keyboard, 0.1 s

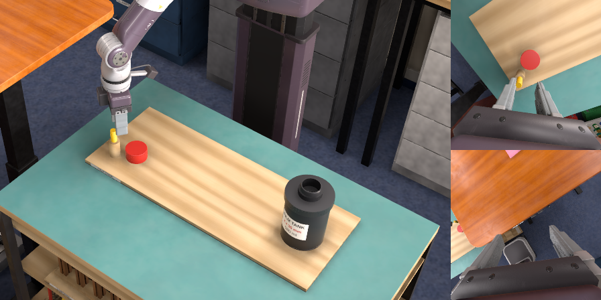R -377 1028 1852, -27 92 -28, -54 9 83, 94. L -197 1261 1357, 1 100 0, 30 0 -95, 40. Base. Camera 2212, 4 70 71, 100 -5 0

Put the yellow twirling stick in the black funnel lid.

L> a4 w3 q1
